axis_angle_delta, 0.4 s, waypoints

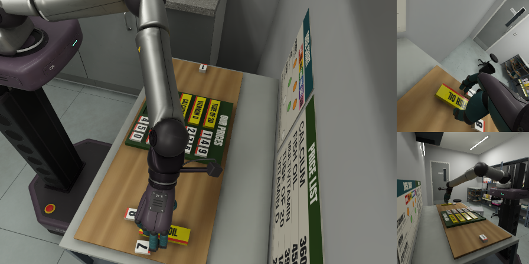R 564 -331 48, 0 0 -100, 3 -100 0, 47, tips 15 16 124, 24 78 125, 6 78 125, -10 40 66, -21 39 60. Base. Camera 642 -515 682, -8 61 -79, 97 22 7

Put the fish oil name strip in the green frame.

position: 0.0 0.0 -1.6; gripper: 2.4; thumb: 0.0 1.1 0.0; index: 0.0 -1.1 0.0; middle: 0.0 -1.3 0.0; ring: 0.0 0.0 0.0; little: 0.1 0.0 0.0
base: 0.0 0.0 0.0
